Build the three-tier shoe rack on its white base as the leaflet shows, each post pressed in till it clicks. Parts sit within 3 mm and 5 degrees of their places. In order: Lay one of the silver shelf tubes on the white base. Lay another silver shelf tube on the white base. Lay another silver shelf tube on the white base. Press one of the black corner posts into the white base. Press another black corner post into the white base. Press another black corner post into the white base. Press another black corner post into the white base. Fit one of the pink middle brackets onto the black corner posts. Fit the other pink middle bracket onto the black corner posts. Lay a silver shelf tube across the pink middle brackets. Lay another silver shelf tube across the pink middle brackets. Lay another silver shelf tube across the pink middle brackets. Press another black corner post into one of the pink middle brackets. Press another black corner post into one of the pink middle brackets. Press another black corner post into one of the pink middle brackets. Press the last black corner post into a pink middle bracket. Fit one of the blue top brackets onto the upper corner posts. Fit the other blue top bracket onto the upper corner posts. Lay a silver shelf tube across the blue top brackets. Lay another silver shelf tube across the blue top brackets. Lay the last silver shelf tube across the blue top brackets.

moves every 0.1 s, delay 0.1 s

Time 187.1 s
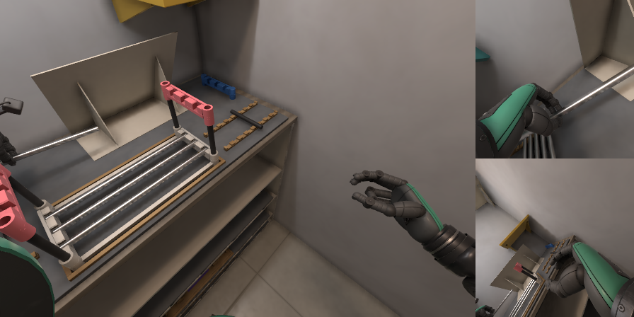C547 R555586313405500530530500595028t515526624i524568626m506568626r490540566l479540559e622551206 L354590337488599505570512429011t515467624i524441626m506441625r490457556l478458551e385574238 E514543

L546468498496502503500e491487513
L545466502496501503500e489483522
L544465506496501502500e488477529
L544465511496501500500e488471535
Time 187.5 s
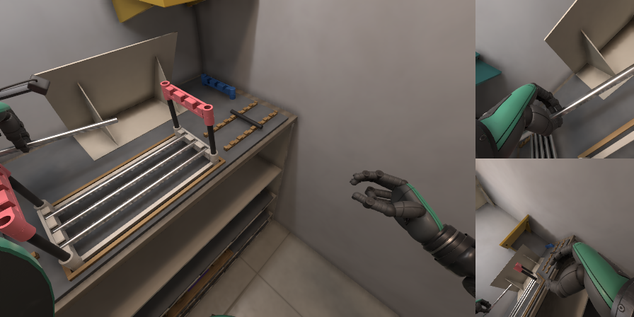C547 R555586313405500530530500595028t515526624i524568626m506568626r490540566l479540559e622551206 L372578337483599500567512427011t515467624i524441626m506441625r490457556l478458551e381569242 E514543

L545468513e489465537
L546472514498500497500e490460536
L546475514499499494500e491454532
L546478511500498492500
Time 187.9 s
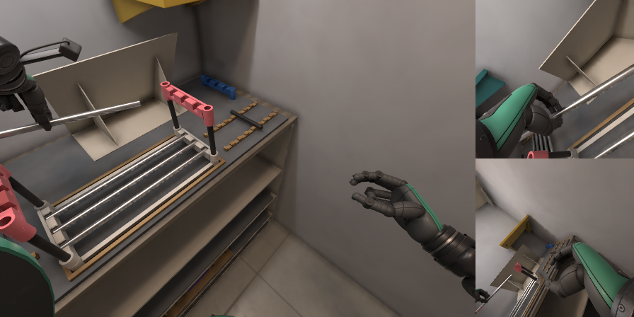C547 R555586313405500530530500595028t515526624i524568626m506568626r490540566l479540559e622552206 L389567342484599497567509426011t515467624i524441626m506441625r490457556l478458551e377556256 E514543

L547482507501496492500
L548487502502494491500
L545492498503493491500
L530502497503495493500
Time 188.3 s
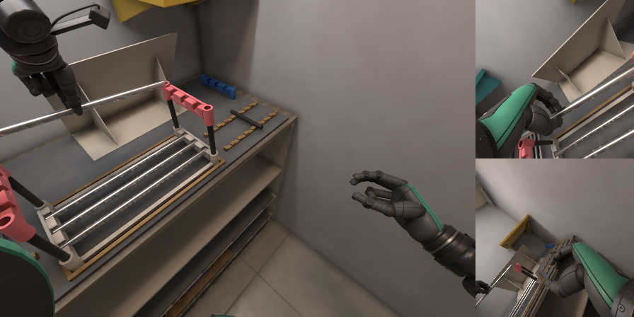C547 R555586313405500530530500595028t515526624i524568626m506568626r490540566l479540559e622551206 L411560345496600498572502430011t515467624i524441626m506441625r490457556l478458551e375530264 E514543

L514509498
L502509501
hold
L499500501500500499500
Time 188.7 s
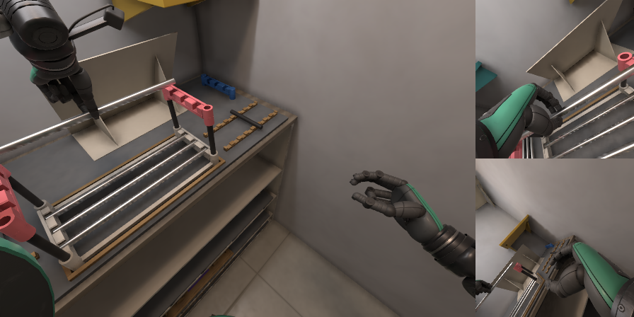C547 R555586313405500530530500595028t515526624i524568626m506568626r490540566l479540559e622551206 L416562345500600500574500433011t515467624i524441626m506441625r490457556l478458551e376519265 E514543

hold
hold
L500502499500499500500
L499505500500498500500
